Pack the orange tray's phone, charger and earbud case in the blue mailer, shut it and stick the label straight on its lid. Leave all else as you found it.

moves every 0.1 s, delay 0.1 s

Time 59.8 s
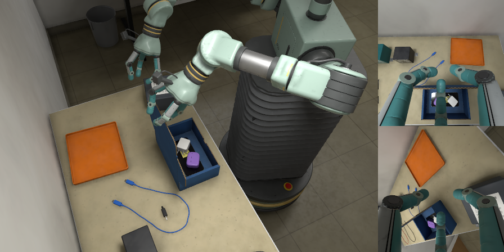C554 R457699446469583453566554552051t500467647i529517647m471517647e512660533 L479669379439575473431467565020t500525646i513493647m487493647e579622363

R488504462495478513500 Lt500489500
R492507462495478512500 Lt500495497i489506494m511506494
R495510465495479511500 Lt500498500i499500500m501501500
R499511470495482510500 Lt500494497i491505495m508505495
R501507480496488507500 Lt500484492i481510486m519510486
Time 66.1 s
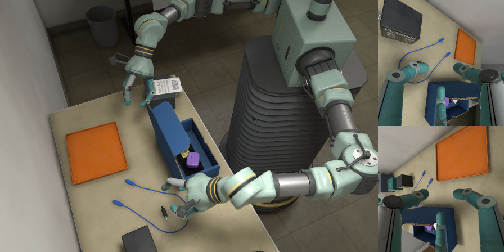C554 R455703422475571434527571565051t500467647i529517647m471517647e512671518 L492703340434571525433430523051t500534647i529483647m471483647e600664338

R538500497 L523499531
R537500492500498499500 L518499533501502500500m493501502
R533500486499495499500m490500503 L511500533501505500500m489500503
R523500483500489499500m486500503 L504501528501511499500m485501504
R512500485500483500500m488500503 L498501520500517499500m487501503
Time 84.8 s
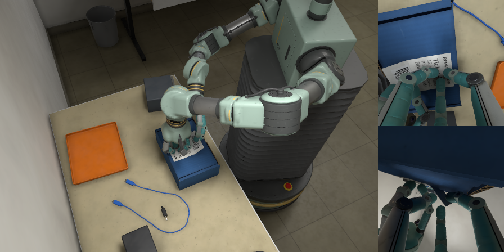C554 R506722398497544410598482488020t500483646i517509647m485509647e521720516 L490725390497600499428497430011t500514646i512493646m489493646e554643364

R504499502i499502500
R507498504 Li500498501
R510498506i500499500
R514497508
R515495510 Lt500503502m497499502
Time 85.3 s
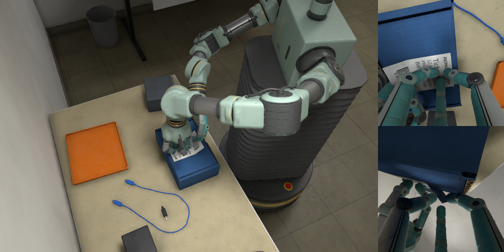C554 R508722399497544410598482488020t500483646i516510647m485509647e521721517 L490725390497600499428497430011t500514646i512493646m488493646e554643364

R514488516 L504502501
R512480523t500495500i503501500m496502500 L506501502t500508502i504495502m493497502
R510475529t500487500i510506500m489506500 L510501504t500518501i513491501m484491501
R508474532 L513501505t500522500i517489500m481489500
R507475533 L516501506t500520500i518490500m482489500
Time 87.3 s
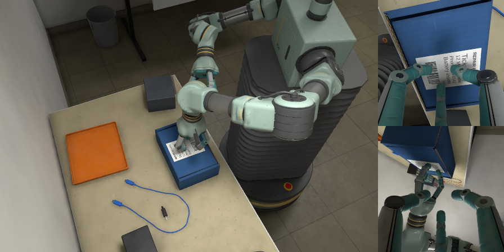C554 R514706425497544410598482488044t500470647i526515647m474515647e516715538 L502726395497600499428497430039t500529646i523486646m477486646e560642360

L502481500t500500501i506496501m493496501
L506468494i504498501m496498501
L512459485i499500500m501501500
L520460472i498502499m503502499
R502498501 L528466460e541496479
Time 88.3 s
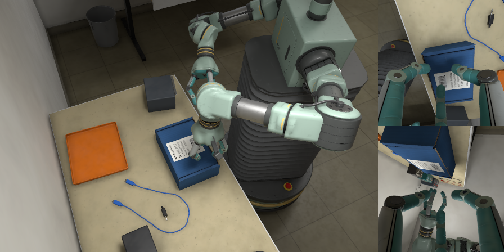C554 R515705425497544410598482488044t500470647i526515647m474515647e516715538 L516707373497600499428497430045t500530646i527485646m474485646e585639349

L522486469
L514491481
hold
hold
hold
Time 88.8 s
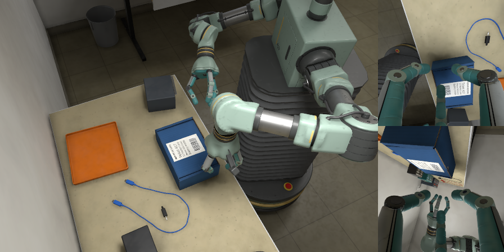C554 R515705425497544410598482488044t500470647i526515647m474515647e516715538 L522703363497600499428498430045t500530646i527485646m474485646e592641347

hold
hold
hold
hold
L501498501
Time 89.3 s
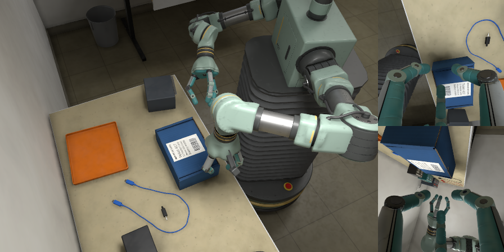C554 R514705425497544410598481488044t500470647i526515647m474515647e516715538 L522703363498600499428497430045t500530646i527485646m474485646e592641347

hold
hold
hold
hold
hold
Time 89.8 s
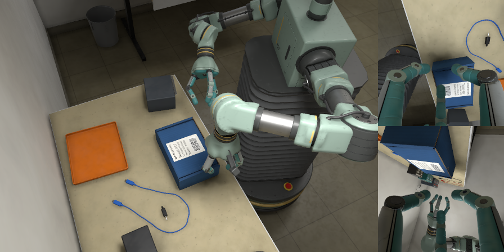C554 R514705425497544410598482488044t500470647i526515647m474515647e516715538 L522703363498600499428497430045t500530646i527485646m474485646e592641347

done
